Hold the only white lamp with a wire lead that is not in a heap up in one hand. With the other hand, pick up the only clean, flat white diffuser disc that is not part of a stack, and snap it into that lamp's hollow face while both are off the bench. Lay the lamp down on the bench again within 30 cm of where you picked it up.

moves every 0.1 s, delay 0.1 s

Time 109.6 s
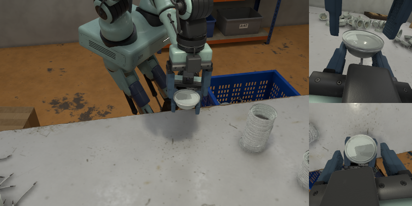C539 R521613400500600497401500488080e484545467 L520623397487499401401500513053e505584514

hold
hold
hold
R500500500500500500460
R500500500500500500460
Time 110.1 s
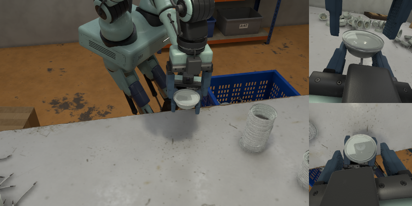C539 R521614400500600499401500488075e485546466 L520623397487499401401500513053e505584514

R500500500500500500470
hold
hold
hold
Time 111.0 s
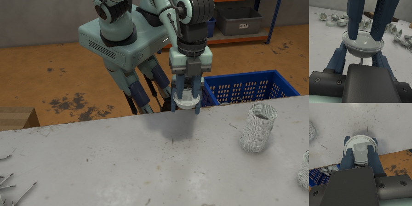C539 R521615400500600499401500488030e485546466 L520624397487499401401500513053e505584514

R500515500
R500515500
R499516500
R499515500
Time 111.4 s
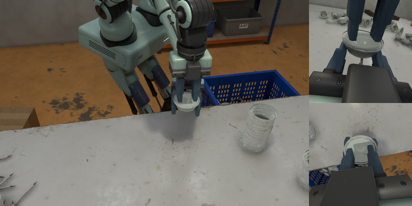C539 R521617400501600499401500487030e485546465 L521626397487501401401500513053e505585514

hold
R499509500
R499501500
R499493500
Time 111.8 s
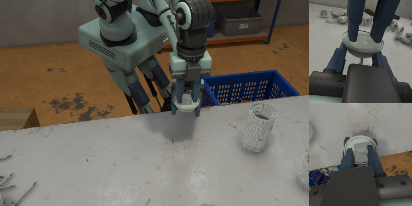C539 R521617400500600499401500488030e485546465 L521626397487501401401500513053e505585514

R500488500
R500490501
R501494501
hold
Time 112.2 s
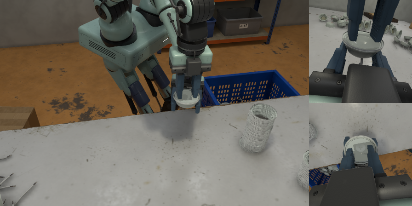C539 R521614401500600499401500488030e485546466 L520622397486498401401500514053e505584514

hold
hold
hold
R500500500500500500540
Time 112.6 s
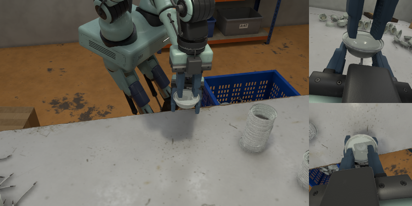C539 R521614401500600499401500488030e485545466 L520623397487498401401500513053e505584514

R499500500500500500540
R499500500500500500540
hold
hold
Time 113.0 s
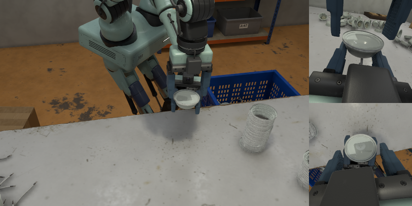C539 R521614401500600499401500487084e485545466 L520623397487499401401500513053e505584514

hold
R501500500497500500500
R501500499492500499500
R500499499484500498500
R499499498475500497500
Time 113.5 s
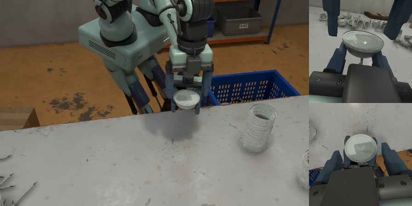C539 R521614400500600494401500488084e483542469 L520623397487499401401500513053e505584514

R500499498471500497500
R500501499472500497500
R501506499479500497500
R501512500488499498500
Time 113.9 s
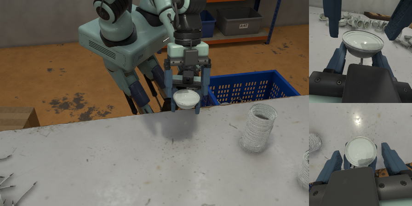C539 R521614400504593464401499488084e476532478 L520623397487499401401500513053e505584514

R501513500
R500509500
R500504500
hold
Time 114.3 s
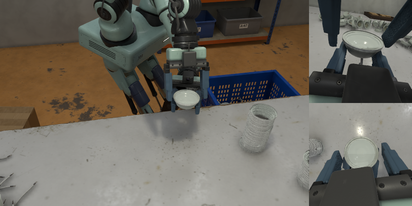C539 R521617400505590457401500487084e477532479 L520623397487499401401500513053e505584514

hold
R500500500500500500460
R500500500500500500460
R500500500500500500460
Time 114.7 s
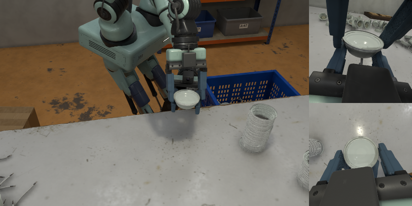C539 R521617400505590457401500487068e477532479 L520623397487499401401500513053e505584514

R500500500500500500490
R500500500500500500490
R500500500500500500490
hold
hold
L500500500500500500526
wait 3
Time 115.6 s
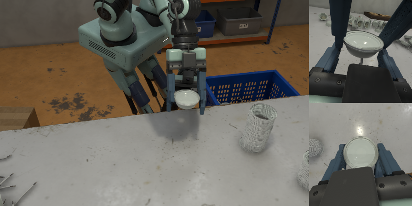C539 R521617400505590457401500487068e477532478 L520623397487499401401500513079e505584514

R499500494 L501500505
R498499485 L502500513
R495499469 L503500525
R490498452 L505500536
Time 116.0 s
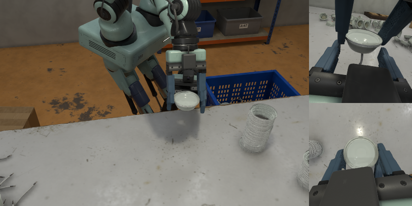C539 R520617396505590457401500487068e478533477 L521623401487499401401500513079e504581515

R479502445503500500500 L505501541
R462508449507500501500 L505501537
R447516462512499501500 L503501526
R435521477515499501500
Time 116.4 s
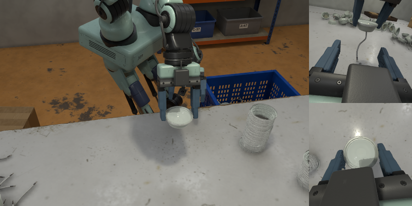C539 R510619379504593464401499487068e479543466 L522624413487499401401500513079e502572517

R430524488516499502500
R428525495517499502500 L500500501
R428525496517499503500
R428525496518499502500
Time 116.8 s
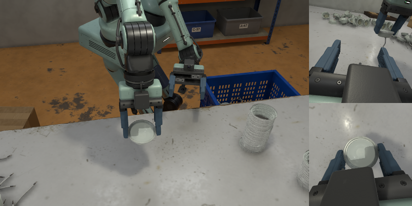C539 R486628375502598483401500486068e471551457 L523624414487499401401500513079e502571517

R434530496516499502500
R443540497514499502500
R460548498510499502500
R477551499
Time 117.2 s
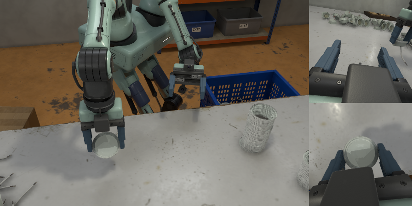C539 R466640374500600500401500485068e464567447 L522624414487499401401500513079e502571517

R492543500
R499531500
R500518500
hold
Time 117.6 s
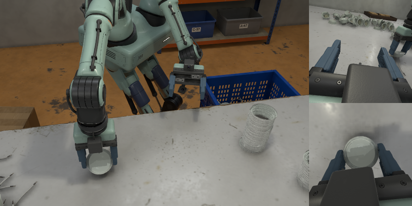C539 R463652374499600502401499484068e463573445 L523624414487499401401500513079e502571517

hold
hold
hold
R500500500500500500526
Le497502500
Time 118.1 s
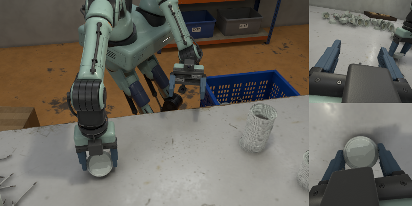C539 R463653374499600502401499485079e463574445 L523624414487499401401500513079e502571517

hold
hold
R500493500
R501482500
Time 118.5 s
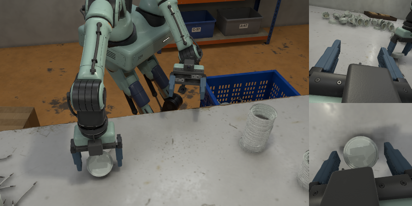C539 R463653374499600502401499485094e463574445 L522624414487499401401500513079e501572517

R501464500
R500446500
R500439500
R500446500
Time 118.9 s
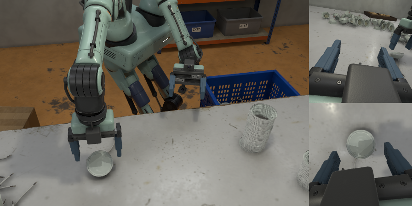C539 R463637374499600501401499485094e463568447 L523624414487499401401500513079e501572517

R500463501
R500481500
hold
R500499500
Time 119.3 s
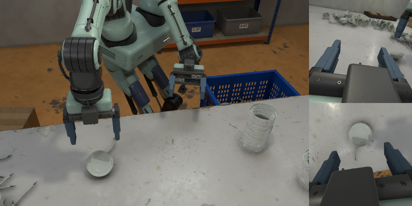C539 R463628374499600502401499485094e463566448 L523624414487499401401500513079e501572517

hold
hold
hold
hold
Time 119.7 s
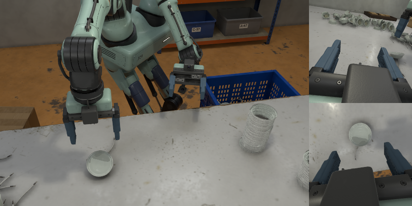C539 R463628374499600502401499485094e463566448 L523624414487499401401500513079e501572517

hold
hold
hold
hold
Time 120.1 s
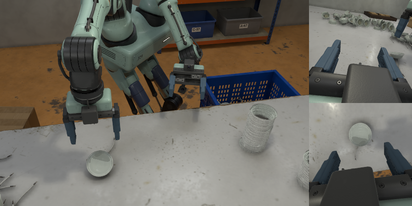C539 R463628374499600502401499485094e463566448 L523624414487499401401500513079e501572517

done
